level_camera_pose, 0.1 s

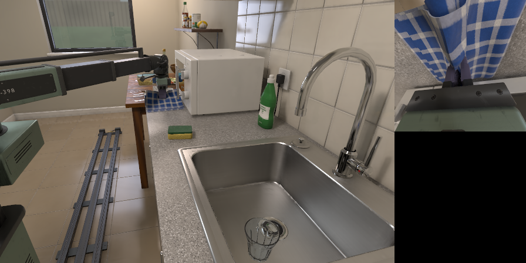R -190 351 1225, 0 100 0, -23 0 97, 7. Base. Camera 1314, 0 42 91, 100 0 0
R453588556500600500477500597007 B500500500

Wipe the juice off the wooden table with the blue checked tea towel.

R453581556500600500477500597005
